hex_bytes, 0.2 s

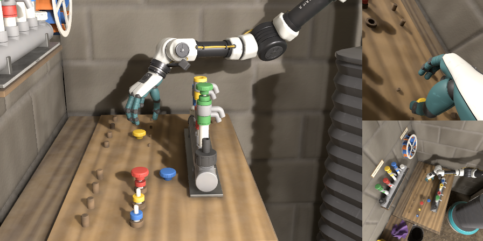R -111 455 1319, 0 100 -1, -80 -1 -60, 54, tips 15 12 124, 24 81 125, 6 81 125, -10 40 66, -22 39 59. Base. Camera 552, 0 33 94, 100 0 0

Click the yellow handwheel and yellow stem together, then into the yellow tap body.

65C7AE9238138018B56FC800800800800800800800800800800800800800800800800800800
